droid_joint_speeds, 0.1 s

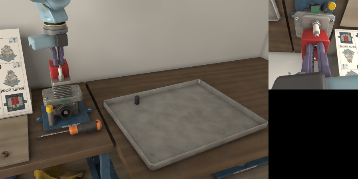R joints 4 31 -26 88 -7 76 108, 559 -196 206, 0 1 -100, -29 96 0, 7. Torso joints 480. Base. Camera -201 -146 507, 81 -33 -48, -36 -93 3

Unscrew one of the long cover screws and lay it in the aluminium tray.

[0.31, -0.06, 0.52, -0.01, -0.28, -0.04, -1.85, 1.00, 0.000, 0.000, 0.000, 0.00]
